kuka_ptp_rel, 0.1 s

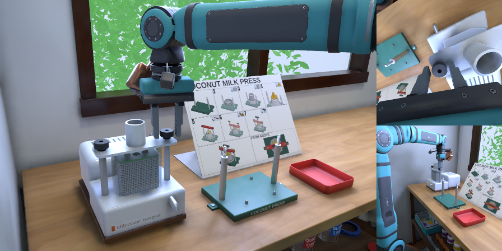R joints -29 -4 97 0 87 40, 544 272 1027, 0 0 -100, 19 98 0, 40. Camera -53 550 1265, 83 -46 -32, -48 -88 2

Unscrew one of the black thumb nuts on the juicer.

PTP_REL {A1 0.00, A2 -0.02, A3 0.04, A4 -0.01, A5 -0.07, A6 11.95}
